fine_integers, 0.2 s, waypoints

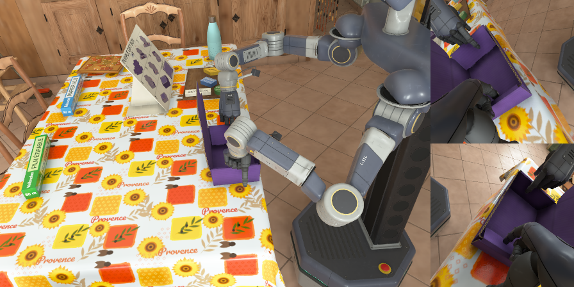R 494 -120 829, 0 -24 -97, 0 97 -24, 51, tips 15 2 124, 15 94 125, 6 44 74, -10 40 66, -21 40 60. L 489 155 821, 1 19 -98, -7 98 19, 49, tips 15 -3 124, 15 -90 125, 7 -43 74, -10 -40 66, -21 -39 59. Base. Camera 536 952 1593, 3 -78 -62, -100 3 -8
49419,-11995,82876,56,31142,-3752,5134,1461,244,12400,1474,9398,12475,644,4359,7430,-995,4023,6614,-2108,3953,5968,48880,15512,82085,-1003,31050,3011,4868,1519,-312,12405,1519,-9046,12537,652,-4313,7376,-1019,-3982,6634,-2146,-3869,5912,0,0,0

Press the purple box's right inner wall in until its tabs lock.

49568,-12421,82741,50,31161,-3806,4874,1469,254,12402,1474,8798,12575,645,4295,7455,-1004,3978,6668,-2163,3956,5891,48947,15992,80289,-1086,31260,3854,4957,1515,-347,12405,1552,-9078,12577,602,-4568,7917,-1006,-3960,6637,-2134,-3897,5879,0,2,-4
